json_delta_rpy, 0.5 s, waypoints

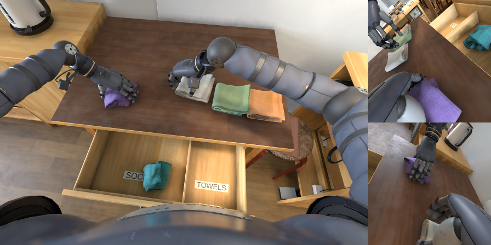R 519 6 886, -1 1 -100, 53 85 0, 50, tips 15 14 125, 21 79 125, 4 79 125, -13 80 122, -28 82 109. L 534 260 813, 0 0 -100, 12 99 0, 96, tips 15 17 121, 21 -108 123, 4 -109 124, -13 -110 120, -28 -104 102. Base. Head 0 62. Camera 115 0 1396, 47 0 -88, 0 -100 0

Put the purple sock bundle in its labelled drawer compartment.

{"right": {"position": {"x": -0.1, "y": 0.0, "z": 0.0}, "grip": 0.53, "thumb": {"thumb_x": -0.2, "thumb_y": -0.7, "thumb_z": 0.1}, "index": {"index_x": 0.0, "index_y": 0.2, "index_z": 0.0}, "ring": {"ring_x": 0.0, "ring_y": -0.2, "ring_z": 0.0}, "little": {"little_x": -0.1, "little_y": 0.3, "little_z": 0.1}}, "left": {"position": {"x": -0.1, "y": -0.1, "z": 0.0}, "grip": 0.75, "thumb": {"thumb_x": -0.1, "thumb_y": -16.8, "thumb_z": 3.7}, "index": {"index_x": -0.1, "index_y": 24.8, "index_z": 2.1}, "middle": {"middle_x": 0.0, "middle_y": 21.7, "middle_z": 1.5}, "ring": {"ring_x": 0.0, "ring_y": 22.5, "ring_z": 1.9}, "little": {"little_x": 1.0, "little_y": 17.7, "little_z": 6.8}}}
